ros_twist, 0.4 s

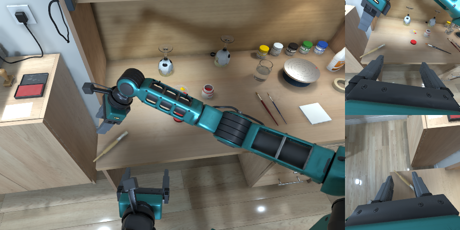R 703 -57 180, 40 39 -83, 76 -65 6, 49. L 469 -13 192, 50 -71 -50, -82 -57 0, 94. Camera 294 125 771, 34 -48 -81, -80 -60 2

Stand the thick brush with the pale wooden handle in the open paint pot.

right_twist: {linear: {x: -0.001, y: 0.000, z: -0.038}, angular: {x: 0.00, y: 0.00, z: 0.00}}
right_gripper: {position: 0.049}
left_twist: {linear: {x: 0.000, y: 0.000, z: -0.038}, angular: {x: 0.00, y: 0.00, z: 0.00}}
left_gripper: {position: 0.094}
